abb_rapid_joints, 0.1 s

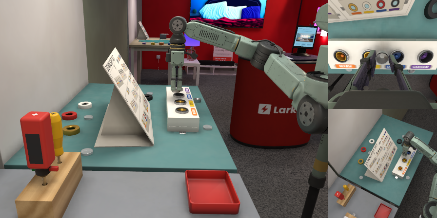R joints 87 106 -78 74 103 -105 -9, 616 -426 122, 0 1 -100, 0 -100 -1, 34. Torso joints 604. Base. Camera 677 686 413, -1 -94 -34, -100 0 3
MoveAbsJ [86.6,105.7,-78.2,74.5,103.0,-105.5,-8.7], vmax, fine, tool0;
g_MoveTo 33.9;
Set_torso [603.5];
Set_base [0.0,0.0,0.0];

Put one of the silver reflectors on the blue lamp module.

MoveAbsJ [85.9,105.2,-79.5,68.2,100.7,-105.2,-14.9], vmax, fine, tool0;
g_MoveTo 28.3;
Set_base [0.3,-0.1,0.0];
